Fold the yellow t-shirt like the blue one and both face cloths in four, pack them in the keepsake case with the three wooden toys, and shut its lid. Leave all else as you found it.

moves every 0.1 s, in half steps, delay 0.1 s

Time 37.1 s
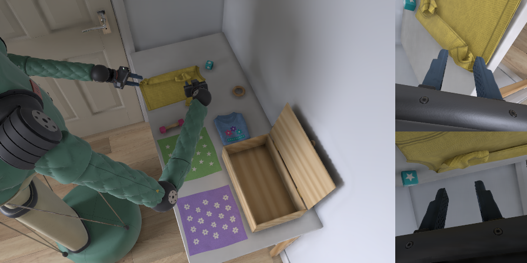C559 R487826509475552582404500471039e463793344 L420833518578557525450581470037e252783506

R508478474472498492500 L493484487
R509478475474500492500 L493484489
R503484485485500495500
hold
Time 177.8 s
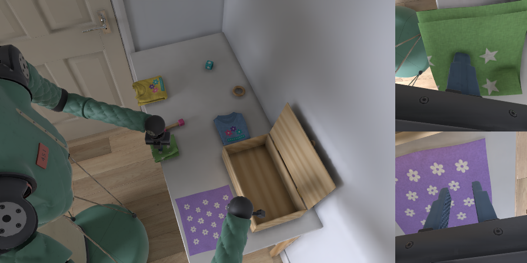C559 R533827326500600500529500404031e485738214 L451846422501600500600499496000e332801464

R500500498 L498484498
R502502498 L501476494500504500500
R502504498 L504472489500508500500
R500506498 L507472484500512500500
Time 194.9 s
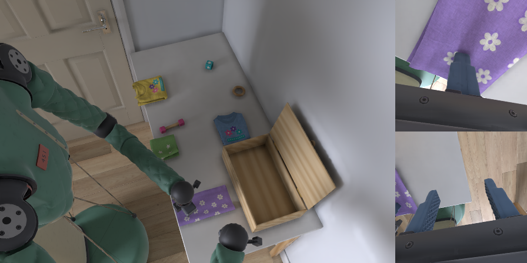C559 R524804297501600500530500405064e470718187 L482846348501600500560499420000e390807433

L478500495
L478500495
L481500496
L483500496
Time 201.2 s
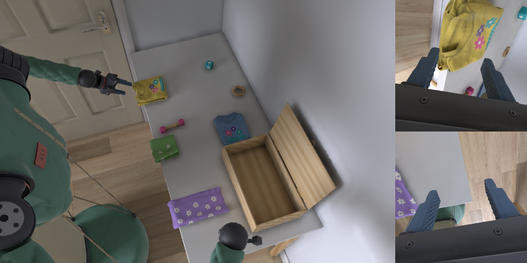C559 R524804297501600500530500405064e470718188 L406829502573564523561423519060e254738479

R496498501502502500500
R494502508504504501500
R487508517507506503500
R481514527511508502500
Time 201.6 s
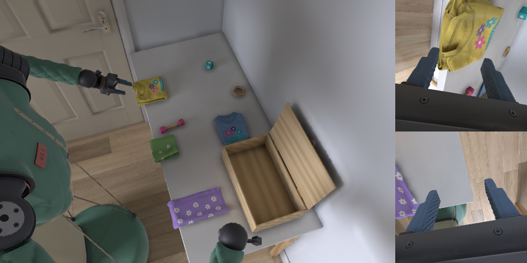C559 R523804298500600501529501404064e470719187 L406830502573564523561423519060e254738479

R477518536515512503500
R469524546518516506500
R465526555522518507500
R459526563527522510500
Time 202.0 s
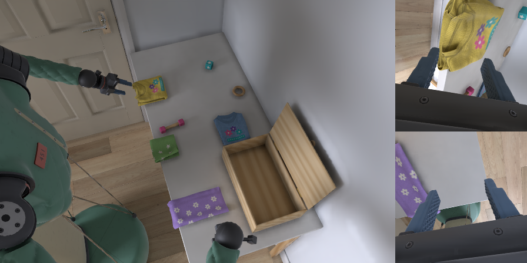C559 R519808306498599511520512403064e469723189 L406830502573564523561423519060e254738479

R452526568530526514500
R447526575530530516500e494534512
R444524580533534519500e494534512
R439520585536538523500e489542513
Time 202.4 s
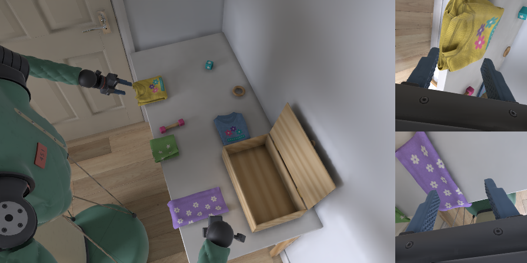C559 R509815321493594533499533405064e467730190 L406830502573564523561423519060e254738479

R435514586537540529500e482548512
R432508589540544532500e478550513
R435502586541546536500e476552512
R437496584540548542500e472554512
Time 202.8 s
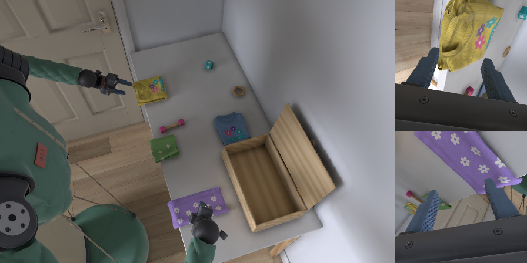C559 R496818340489580559464552423064e464739193 L406830502573564522561423519060e254738479

R442490579541550546500e470554513
R444486572542550550500e464554512
R449482565543552554500e459556511
R455476557542552558500e456556512
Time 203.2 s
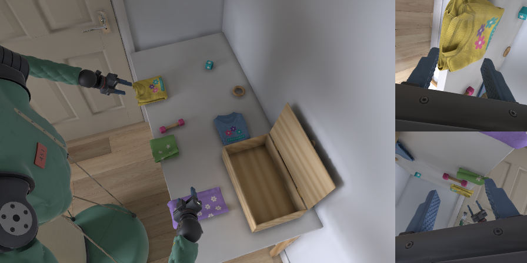C559 R483817358492554584423550460064e457751195 L406830502573564522561423519060e254738479

R463476543542552560500e453554510
R471478533543552562500e451552509
R478480521543550562500e447550510
R480482513543550564500e445550510
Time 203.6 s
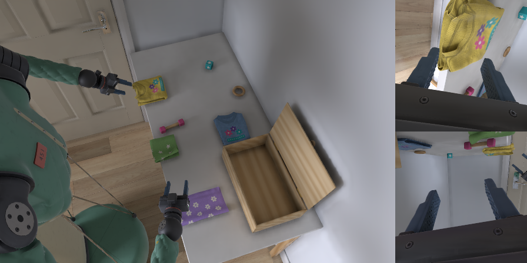C559 R475813368510526596401514507064e447762197 L406830502573564522561423519060e254738479

R486486501543550564500e443546509
R490492490542548560500e443542509
R491498477541548556500e440538507
R491506469543548556500e436538508
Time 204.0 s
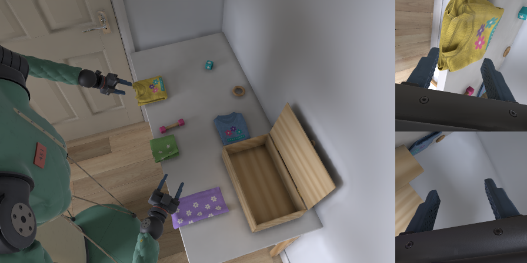C559 R472810369538507592416461538064e434772199 L406830502573564522561423519060e254738479

R492510463542546550500e438534508
R488516457539544547500e440530507
R485520452537542545500e440528505
R485522450536542541500e442524505
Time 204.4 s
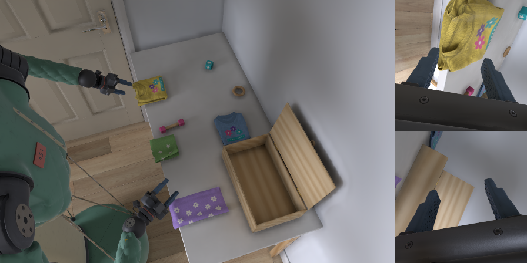C559 R470813362566502575455421542064e421779200 L406830502573564522561423519060e254738480

R483524451533540536500e444522506
R479522451529536530500e450518505
R477522452527534529500e452516505
R478520456524532523500e456512506
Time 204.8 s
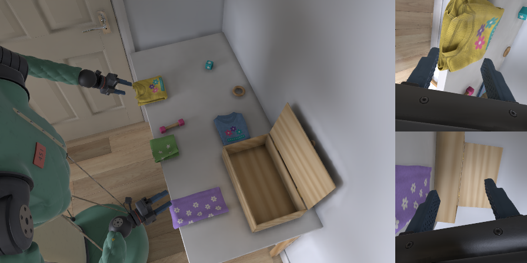C559 R467818351584507554491404528064e409783201 L406830502573564522561423519060e254738480

R479518462519528520500e462510506
R480518466516524517500e468508503
R483514471513520511500e474508504
R484510475510516508500e478506503
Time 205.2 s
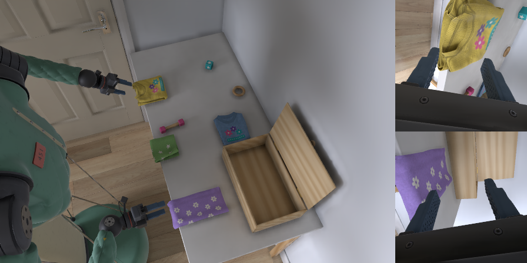C559 R462823343592515537511401512064e401785201 L406830502573564522561423519060e254738480

R488506482508510506500e484504502
R493502489505506505500e490502502
Re497502503
hold
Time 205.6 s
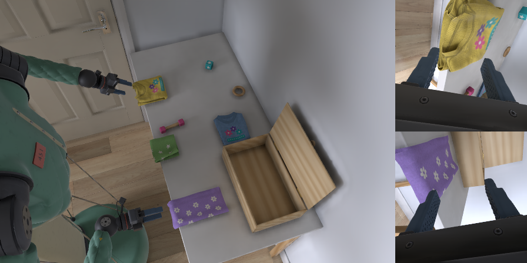C559 R460825339594517530516402506064e398785201 L406830502573564522561423519060e254738480

hold
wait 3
R499500494
hold
hold
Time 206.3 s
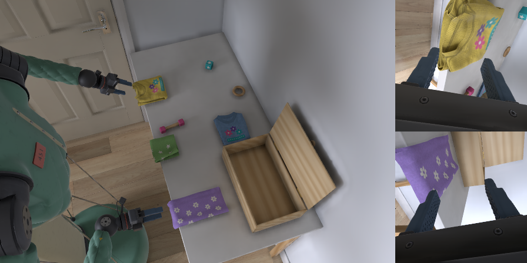C559 R460825339594518529517402505064e398785201 L406830502573564522561423519060e254738480

R500498498
hold
R500500498
R500508500500500498500
R500518500501500496500
R500524500
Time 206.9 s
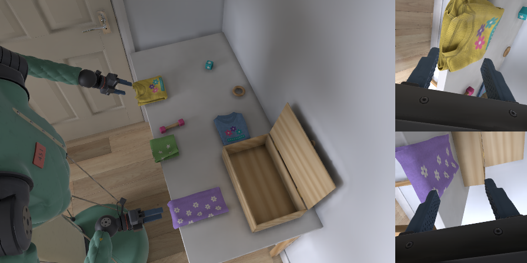C559 R460826339594517529516402505064e397786201 L406830502573564522561423519060e254738480

R500532502501500496500
R501536504503500495500
R500538502503500495500
R500540502501500494500
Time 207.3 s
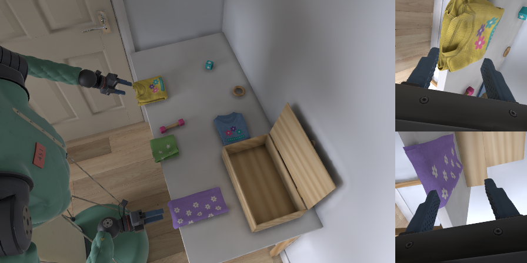C559 R460833340595514530513401504064e397788204 L406830502573564522561423519060e254738480

R502538502501500494500e504514520
R502538502501500496500e506514519
R500534502501500496500e502512518
R500528502501500496500
